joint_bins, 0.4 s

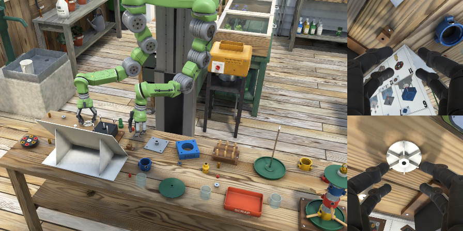R joints 48 -26 54 64 157 108 -21, 351 -429 39, 18 10 -98, -48 88 0, 45, tips 18 -31 147, 18 30 147, -18 31 147, -18 -31 147. L joints -28 6 31 75 140 126 29, 510 -46 153, 14 -15 -98, 72 70 0, 35, tips 18 25 146, 18 -25 146, -18 -25 146, -18 25 146. Torso joints 793. Base. Camera 1809 522 1270, -78 -22 -58, -28 96 1

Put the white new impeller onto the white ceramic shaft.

128 128 128 128 128 128 128 90 128 128 128 128 128 128 128 128 128 128 128 128 176 120 126 132 137 122 110 70 128 128 128 128 128 128 128 128 128 128 128 128 128 128 128 128
